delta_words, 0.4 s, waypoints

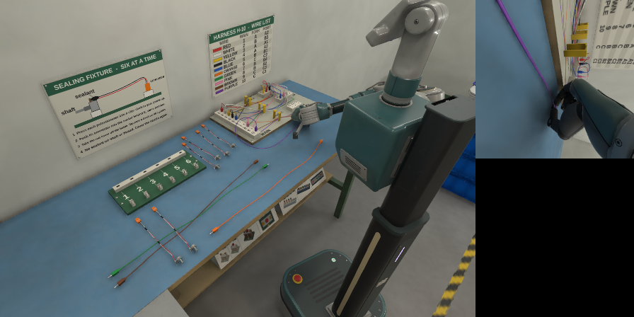R 320 806 1207, 53 70 47, -66 0 75, 0, tips 18 36 106, 18 57 108, 7 43 71, -10 40 63, -21 39 57. Base. Camera 1608, -1 65 76, 100 1 0

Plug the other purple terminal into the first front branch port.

R up 45 near 1 tipnear 1 cw 1 tipleft 1 open 1t501516490i504483489m500500495r500500496l500501496 B500500500
